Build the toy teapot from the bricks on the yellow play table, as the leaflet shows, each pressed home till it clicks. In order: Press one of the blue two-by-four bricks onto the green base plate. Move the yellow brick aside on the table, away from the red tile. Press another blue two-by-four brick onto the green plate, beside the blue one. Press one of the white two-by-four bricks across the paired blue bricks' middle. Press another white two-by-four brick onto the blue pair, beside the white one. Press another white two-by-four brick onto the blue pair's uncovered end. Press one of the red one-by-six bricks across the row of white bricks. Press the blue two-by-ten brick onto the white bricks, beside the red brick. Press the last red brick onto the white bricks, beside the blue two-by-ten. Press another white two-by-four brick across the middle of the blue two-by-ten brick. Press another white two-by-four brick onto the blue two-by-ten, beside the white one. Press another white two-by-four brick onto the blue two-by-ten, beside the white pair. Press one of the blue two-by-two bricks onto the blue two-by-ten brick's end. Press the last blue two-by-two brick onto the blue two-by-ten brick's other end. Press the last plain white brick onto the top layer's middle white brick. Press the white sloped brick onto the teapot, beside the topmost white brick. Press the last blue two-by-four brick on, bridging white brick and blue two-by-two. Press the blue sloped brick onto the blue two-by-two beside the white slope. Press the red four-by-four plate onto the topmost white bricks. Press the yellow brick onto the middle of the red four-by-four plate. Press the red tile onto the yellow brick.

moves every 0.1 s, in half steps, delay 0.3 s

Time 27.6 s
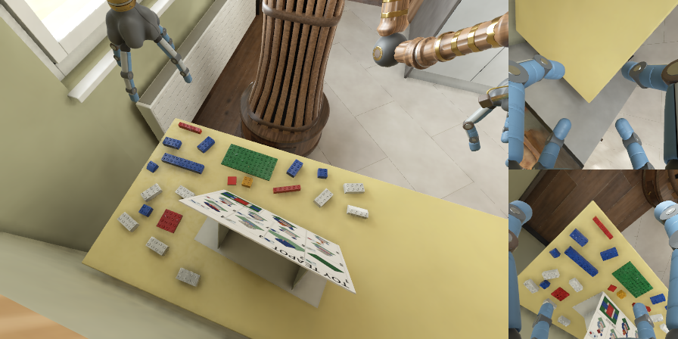C563 R424626394500600500595500469195t500390679i609500679m500609679r391500679e378555488 L657629327519583447421545541105t500563679i563500679m500437679r437500679e618642436

L499508506502502502500e527498512
L500510508e527498512
L500510510502500502500e526500515
L498512511502500502500e524500513
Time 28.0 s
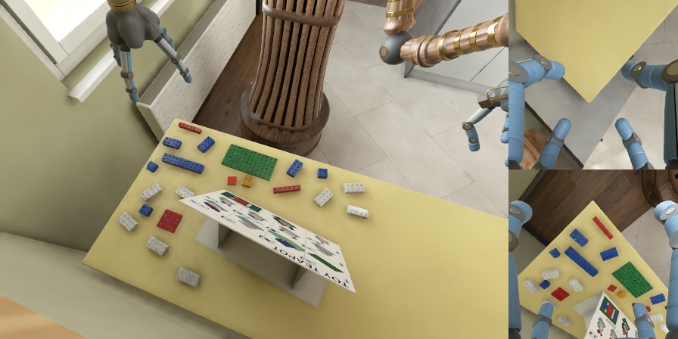C563 R424626394500600500595500469195t500390679i609500679m500609679r391500679e378555488 L657630327519583447421545541105t500563679i563500679m500438679r437500679e624642439

L498514511502500502500e522498514
L498516511502500502500e522498514
L498514511502500502500e519498512
L501514512504500501500e517498511
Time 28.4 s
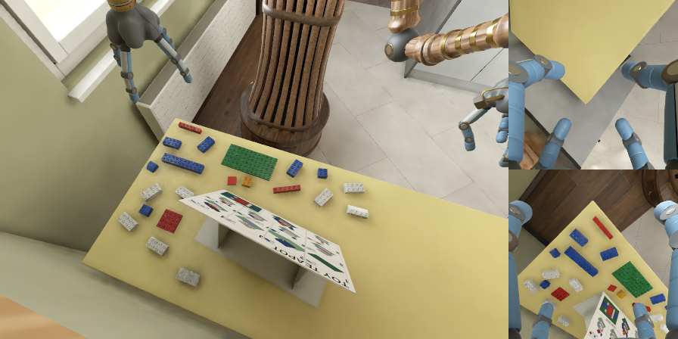C563 R424626394500600500595500469195t500390679i609500679m500609679r391500679e378555488 L656633329519584449421544542105t500563679i563500679m500437679r437500679e630642442

L499512513505502503500e516498509
L498512511e514498507
L500510508502500502500e512500508
L500508508e509498504
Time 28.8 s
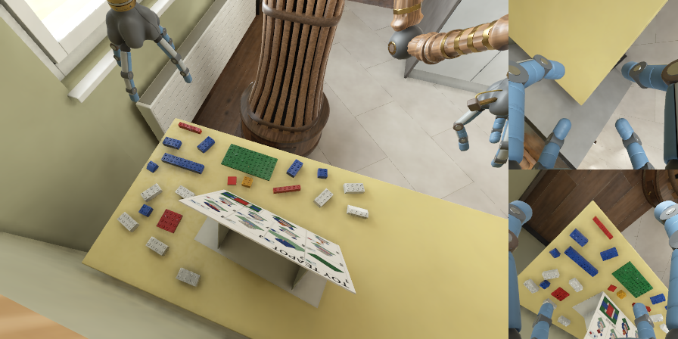C563 R424626394500600500595500469195t500390679i609500679m500609679r391500679e378555488 L656636331519585451420542543105t500563679i563500679m500437679r437500679e634642446

L497506507e507498503
L499504504500500502500
hold
hold
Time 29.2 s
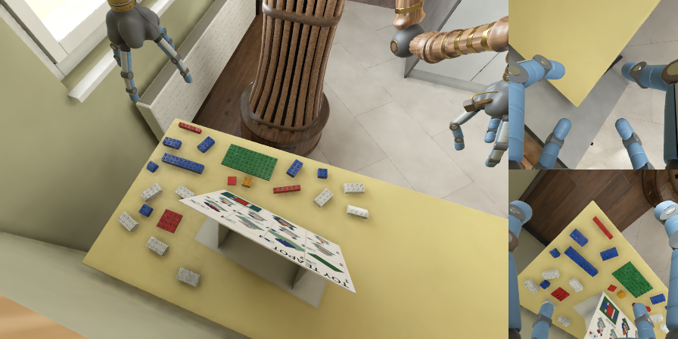C563 R424626394500600500595500469195t500390679i609500679m500609679r391500679e378555488 L656639332517586453420540544105t500563679i563500679m500437679r437500679e636642448

hold
hold
hold
L499498504
hold
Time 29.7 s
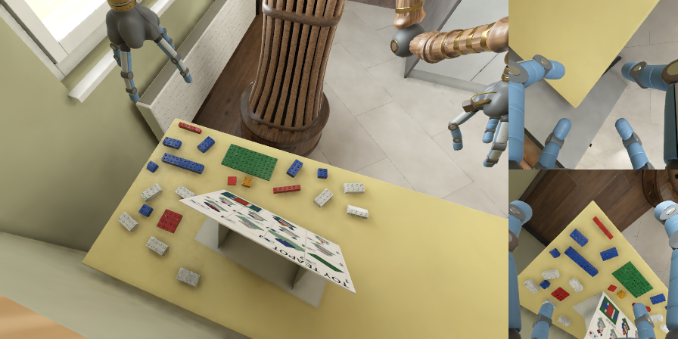C563 R424626394500600500595500469195t500390679i609500679m500609679r391500679e378555488 L655640333517587453420540544105t500563679i563500679m500437679r437500679e637642449

hold
L488506519506506501500
L476516538513512501500
L466524551516514500500
L463526556518516500500
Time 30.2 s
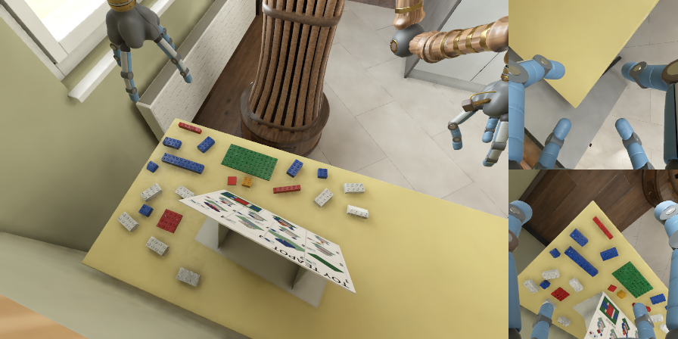C563 R424626394500600500595500469195t500390679i609500679m500609679r391500679e378555488 L655640334516587453420539545105t500563679i563500679m500437679r437500679e636642449

L469522546515514503500
L479516534511510502500
L482514529511508502500
L481512527511508502500e507498505
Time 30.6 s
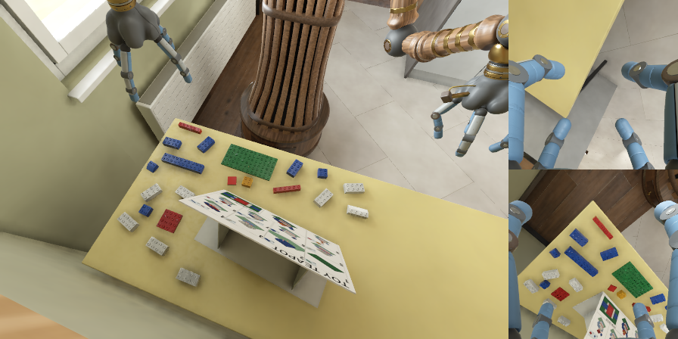C563 R424626394500600500595500469195t500390679i609500679m500609679r391500679e378555488 L647646345511592462426533558105t500563679i563500679m500437679r437500679e633645452

L483510524511508502500e533492511
L483510526510508500500e559484517
L484512528509510502500e571480523
L484514530509510502500e564478520
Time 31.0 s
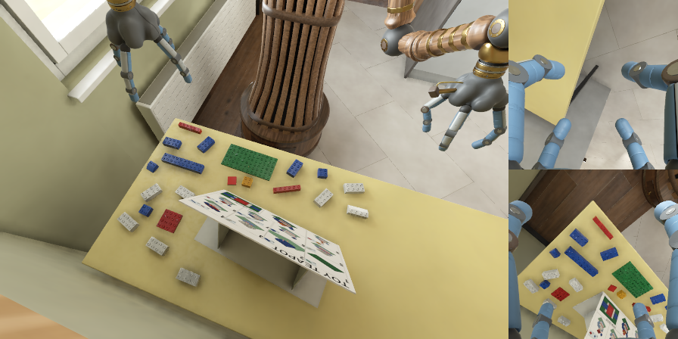C563 R424626394500600500595500469195t500390679i609500679m500609679r391500679e378555488 L642649351508594468430528565105t500563679i563500679m500437679r437500679e631646455

L482516531511508502500e555478516
L482514529511508504500e550478511
L477516534513512503500e552476511
L465524551517518504500e565468516
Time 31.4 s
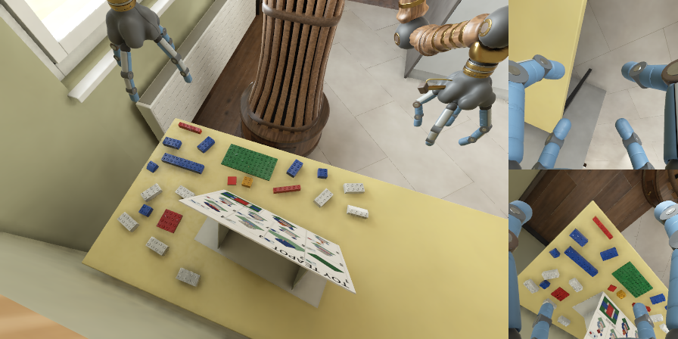C563 R424626394500600500595500469195t500390679i609500679m500609679r391500679e378555488 L638652357507596474434524572105t500563679i563500679m500437679r437500679e644643460

L457532565521520503500e567464515
L457532565523520503500e558464509
L460528558522518505500e549466501
L466524551519516504500e542468496
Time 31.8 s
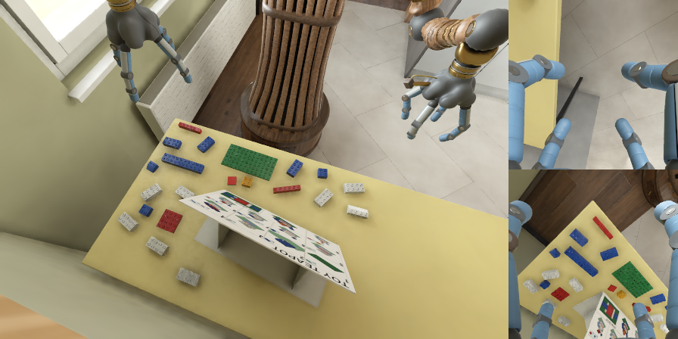C563 R424626394500600500595500469195t500390679i609500679m500609679r391500679e378555488 L632657367504599484442515580106t500563679i563500679m500437679r437500679e655638465

L476518538515512503500e529476493
L488508519e515486493
L497500505
hold
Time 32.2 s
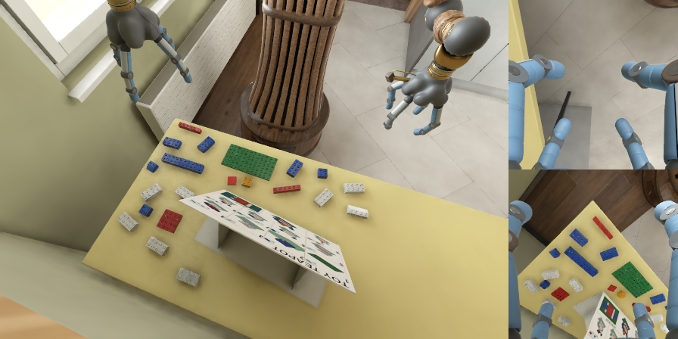C563 R424626394500600500595500469195t500390679i609500679m500609679r391500679e378555488 L623664379502600498453502588106t500563679i563500679m500437679r437500679e667630467

hold
hold
hold
B503501500
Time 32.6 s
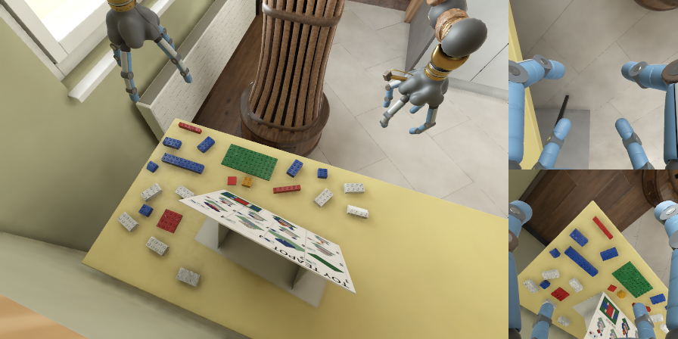C563 R424626394500600500595500469195t500390679i609500679m500609679r391500679e378555487 L622664381501600500454500589106t500563679i563500679m500437679r437500679e669629467

B509503499
B516505498
B522507498
B529510498
B535512497
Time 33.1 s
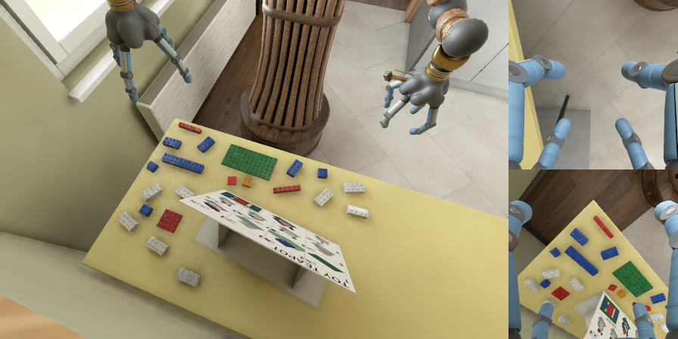C563 R424626393500600500595500469195t500390679i609500679m500609679r391500679e378555486 L622664379501600500454500589106t500563679i563500679m500437679r437500679e669629465

B540513497
B544514497
B547515496
B549516495
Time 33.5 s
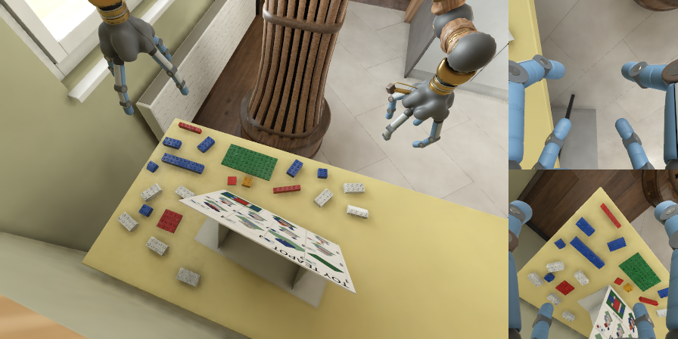C563 R423626380500600500595500468195t500390679i609500679m500609679r391500679e378555474 L621664365501600500455500589106t500563679i563500679m500437679r437500679e668629451

B550516495
B551516496
B550516496
B548516496
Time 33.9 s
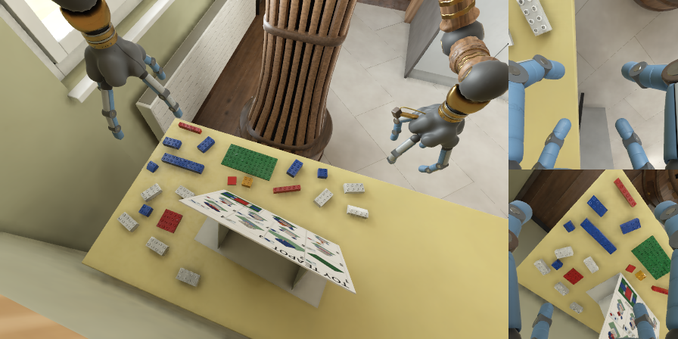C563 R421626360500600500594500467195t500390679i609500679m500609679r391500679e377555454 L619664342501600500456500590106t500563679i563500679m500437679r437500679e667629428

B546515496
B542514497
B537512497
B532510497
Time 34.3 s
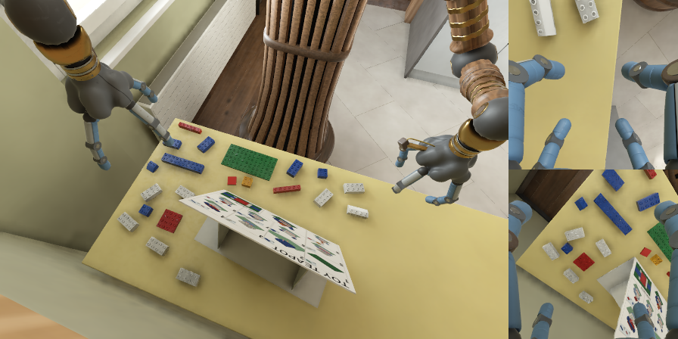C563 R419626338500600500594500466195t500390679i609500679m500609679r391500679e376555433 L617664318501600500457500590106t500563679i563500679m500437679r437500679e666629403

B526508498
B520506498
B513504499
hold
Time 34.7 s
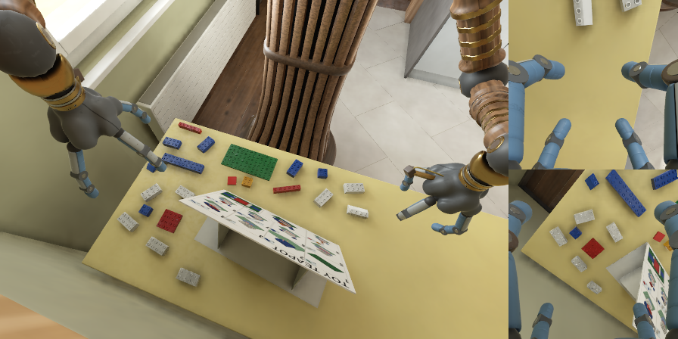C563 R417626321500600500594500465195t500390679i609500679m500609679r391500679e375555417 L615664299501600501458500591106t500563679i563500679m500437679r437500679e665629384

hold
hold
hold
hold
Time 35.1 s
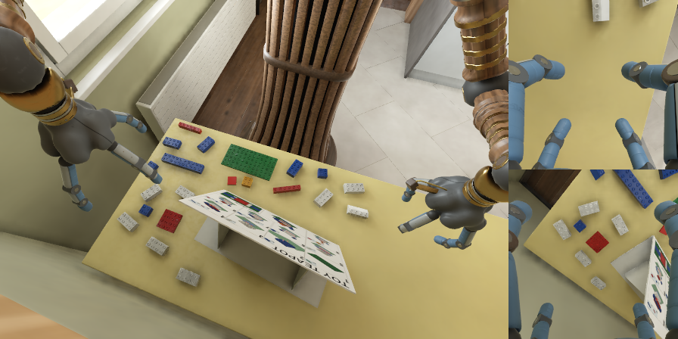C563 R417626315500600500594500465195t500390679i609500679m500609679r391500679e375555412 L614665293501600501458500591106t500563679i563500679m500437679r437500679e664629377

hold
hold
hold
hold
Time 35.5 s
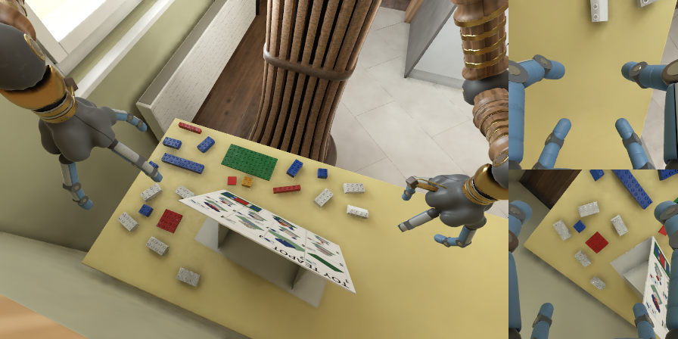C563 R417626316500600500594500465195t500390679i609500679m500609679r391500679e375555412 L614664293501600500458500591106t500563679i563500679m500437679r437500679e664629377

R516506506t500504500i496500500m500496500r504500500
R536518511t500510500i490500500m500490500r510500500
R557530517500502500500t500512500i488500500m500488500r512500500
R575538523500504500500t500510500i489500500m500489500r511500500
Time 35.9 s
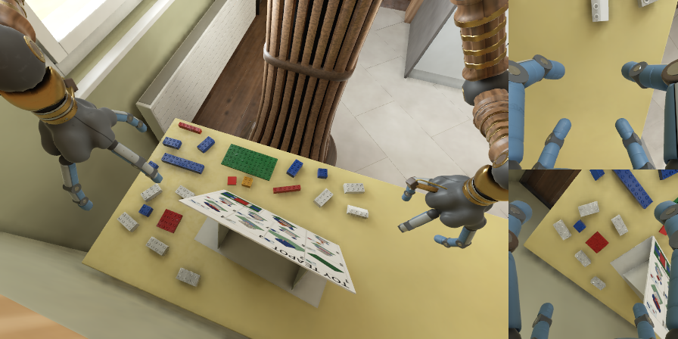C563 R417626316500600500594500465195t500390679i609500679m500609679r391500679e375555412 L614664293501600500458500591106t500563679i563500679m500437679r437500679e664629377

R588542525500506500500t500507500i489500500m500489500r511500500e512530476
R592544526500506500500t500505500i489500500m500489500r511500500e515532471
R592546526500506500500t500505500i489500500m500489500r511500500e518538468
R590546527499506498500t500506500i489500500m500489500r511500500e522542467
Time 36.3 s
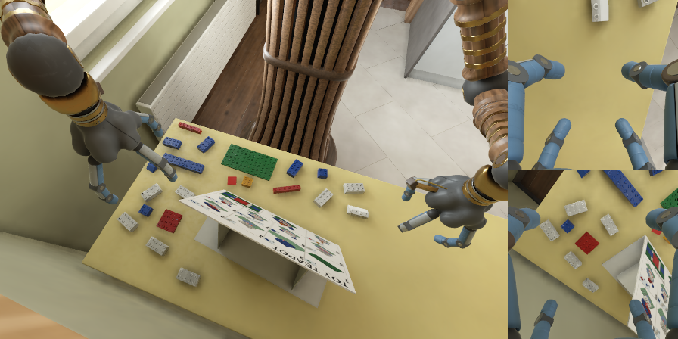C563 R428632319500600500593500463175t500403679i597500679m500597679r403500679e376560409 L614664293501600500458500591106t500563679i563500679m500437679r437500679e664629377

R590546527499506498500t500507500i489500500m500489500r511500500e525542464
R591546529500506500500t500508500i489500500m500489500r511500500e528542459
R591546529500506500500t500509500i489500500m500489500r511500500e532544458
R590546527499506498500t500509500i489500500m500489500r511500500e536548459
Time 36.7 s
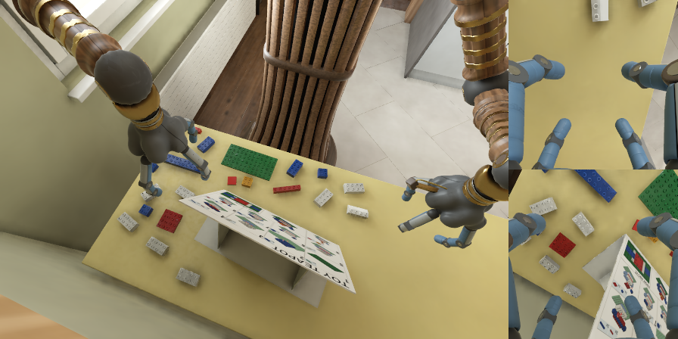C563 R449643324500600500591500458155t500410679i584500679m500584679r416500679e380568403 L614664293501600500458500591106t500563679i563500679m500437679r437500679e664629377

R590546527499506498500t500509500i488500500m500488500r512500500e542550457
R593546528499506498500t500509500i495500500m500495500r505500500e544550457
R590546527499506498500t500509500i495500500m500495500r505500500
R590546527500506500500t500511500
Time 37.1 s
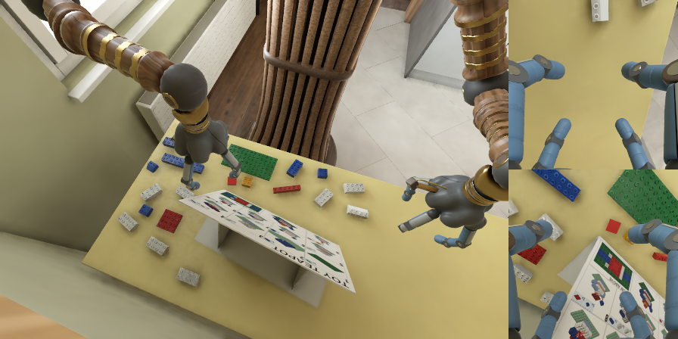C563 R469653330499600500589500454131t500420679i571500679m500571679r429500679e387577394 L614664293501600500458500591106t500563679i563500679m500437679r437500679e664629377

R590544527500506500500t500502499i493500499m500493499r507500499
R590546527499506498500t500512498i479500496m500479496r521500496
R589546527499506498500t500503500i499500500m500499500r501500500
R589546529500506500500t500510499i493500499m500493499r507500499
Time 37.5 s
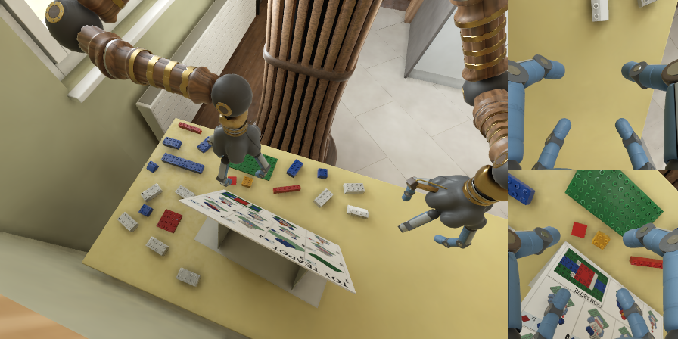C563 R490664336499600500586501449113t500432679i564500679m500564679r436500679e398589384 L614664293501600500458500591106t500563679i563500679m500437679r437500679e664629377

R591546529498506499500t500498501i511500502m500511502r489500502
R590546527498506499500e572544474
R586544526499506498500e570540476
R579540524499504498500
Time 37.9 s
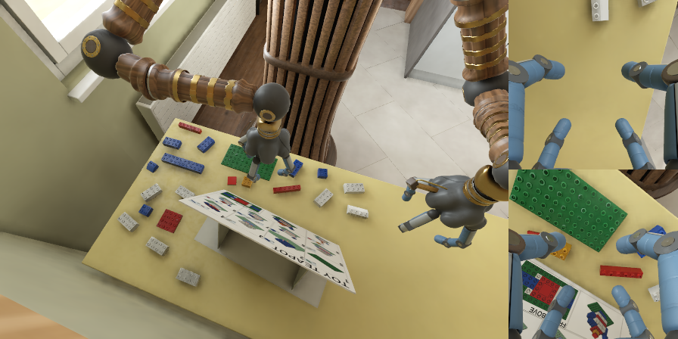C563 R510675341499600501583501445096t500439678i555500678m500555678r445500678e413601376 L614664293501600500458500591106t500563679i563500679m500437679r437500679e664629377

R559530519
R539518514
R519510509
hold
